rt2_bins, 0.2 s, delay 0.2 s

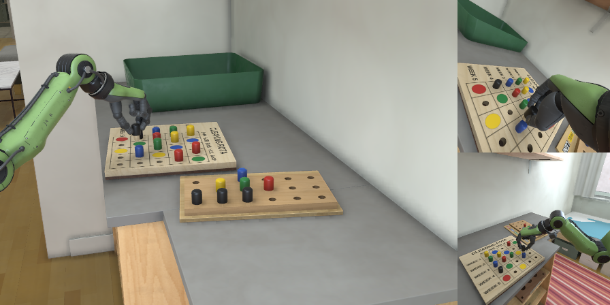R 569 -200 902, 22 -3 -98, 97 -11 22, 15, tips 15 32 124, 24 61 125, 7 62 125, -10 42 56. Base. Camera -211 -1211 1299, 70 63 -35, 66 -75 -1

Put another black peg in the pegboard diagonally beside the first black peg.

0 133 151 119 127 128 143 254 128 128 128 128 128 128 128 128 128 128 128 128 128 128 128
